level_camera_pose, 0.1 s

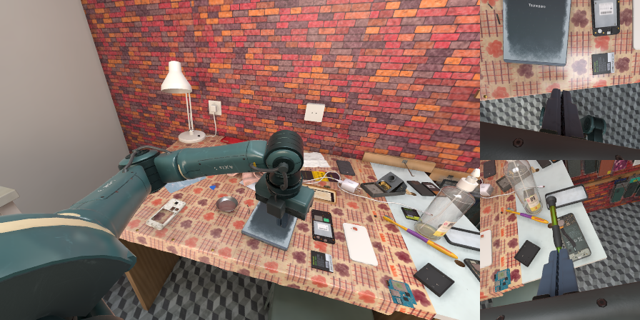R 569 320 146, 26 71 66, 93 0 -37, 1. L 102 365 334, 12 98 17, 82 -1 -57, 2. Base. Head 35 30. Camera 517, 0 51 86, 100 0 0
R642580287526571566593500463001 L525591333512598517582499443002 B500500500 E500500

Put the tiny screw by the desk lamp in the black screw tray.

R642580287526571566593501463000 L526591334512598516582499443003 B503485509
